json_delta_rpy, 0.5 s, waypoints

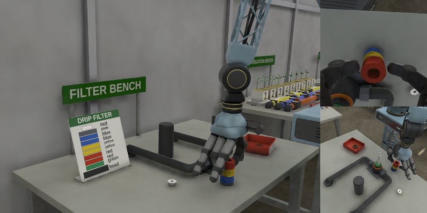R 328 300 57, 0 0 -100, -5 100 0, 49, tips 0 -37 159, 30 125 157, 0 35 161, -30 123 159. Camera -202 1107 448, 70 -68 -21, -69 -72 1

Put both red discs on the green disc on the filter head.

{"arm": {"position": {"x": 2.1, "y": 0.8, "z": 1.6}, "rotation": {"roll": 0.1, "pitch": 0.0, "yaw": 0.0}, "grip": 0.26, "thumb": {"thumb_x": 0.0, "thumb_y": 5.0, "thumb_z": -2.0}, "index": {"index_x": 0.0, "index_y": 0.1, "index_z": -0.1}, "middle": {"middle_x": 0.0, "middle_y": -5.0, "middle_z": -1.0}, "ring": {"ring_x": 0.0, "ring_y": 2.4, "ring_z": -1.7}}}
